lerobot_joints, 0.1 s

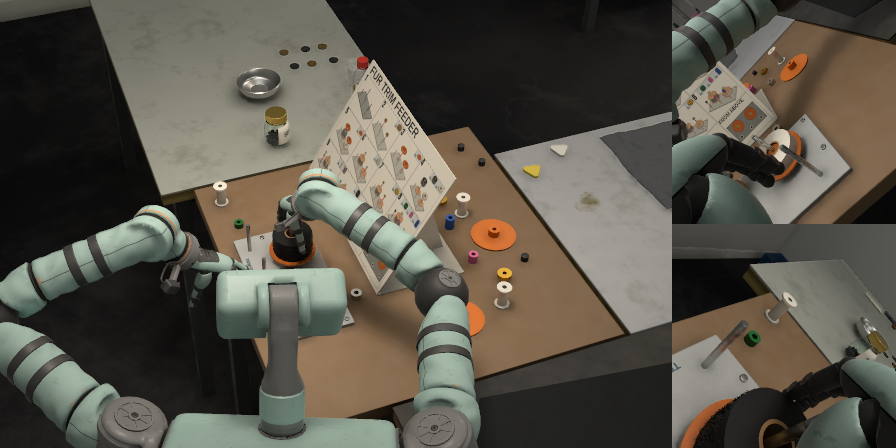R joints 114 32 -60 64 90 -83 54, 733 34 66, 0 0 -100, 88 47 1, 81, tips 12 -7 104, 18 87 105, 4 86 106. L joints 106 86 -50 124 132 -79 27, 501 141 132, 0 0 -100, -45 89 0, 81, tips 13 11 103, 18 -89 104, 4 -89 106. Torso joints 43. Base. Camera -699 -111 1428, 73 3 -68, 4 -100 0
{"right_j1.pos": 113.8, "right_j2.pos": 31.6, "right_j3.pos": -59.9, "right_j4.pos": 64.2, "right_j5.pos": 90.2, "right_j6.pos": -83.1, "right_j7.pos": 53.6, "right_grip.pos": 100, "right_thumb_x.pos": 12.2, "right_thumb_y.pos": -7.0, "right_thumb_z.pos": 104.1, "right_index_x.pos": 17.9, "right_index_y.pos": 86.7, "right_index_z.pos": 105.1, "right_middle_x.pos": 3.7, "right_middle_y.pos": 86.1, "right_middle_z.pos": 106.2, "left_j1.pos": 106.1, "left_j2.pos": 85.7, "left_j3.pos": -50.4, "left_j4.pos": 123.6, "left_j5.pos": 131.5, "left_j6.pos": -78.5, "left_j7.pos": 26.9, "left_grip.pos": 100, "left_thumb_x.pos": 12.5, "left_thumb_y.pos": 10.7, "left_thumb_z.pos": 103.1, "left_index_x.pos": 18.2, "left_index_y.pos": -89.4, "left_index_z.pos": 104.1, "left_middle_x.pos": 3.6, "left_middle_y.pos": -89.4, "left_middle_z.pos": 105.6, "t1.pos": 42.6, "forward.pos": 0.0, "left.pos": 0.0, "turn_left.pos": 0.0}

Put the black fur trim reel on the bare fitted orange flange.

{"right_j1.pos": 115.3, "right_j2.pos": 31.6, "right_j3.pos": -59.3, "right_j4.pos": 63.4, "right_j5.pos": 91.7, "right_j6.pos": -84.7, "right_j7.pos": 53.5, "right_grip.pos": 100, "right_thumb_x.pos": 13.2, "right_thumb_y.pos": -11.0, "right_thumb_z.pos": 103.1, "right_index_x.pos": 17.9, "right_index_y.pos": 88.5, "right_index_z.pos": 104.2, "right_middle_x.pos": 3.7, "right_middle_y.pos": 89.1, "right_middle_z.pos": 105.2, "left_j1.pos": 106.1, "left_j2.pos": 85.7, "left_j3.pos": -50.4, "left_j4.pos": 123.6, "left_j5.pos": 131.5, "left_j6.pos": -78.5, "left_j7.pos": 26.9, "left_grip.pos": 100, "left_thumb_x.pos": 12.6, "left_thumb_y.pos": 10.6, "left_thumb_z.pos": 103.2, "left_index_x.pos": 18.1, "left_index_y.pos": -88.6, "left_index_z.pos": 104.2, "left_middle_x.pos": 3.7, "left_middle_y.pos": -89.6, "left_middle_z.pos": 105.5, "t1.pos": 42.6, "forward.pos": 0.1, "left.pos": 0.1, "turn_left.pos": 0.0}
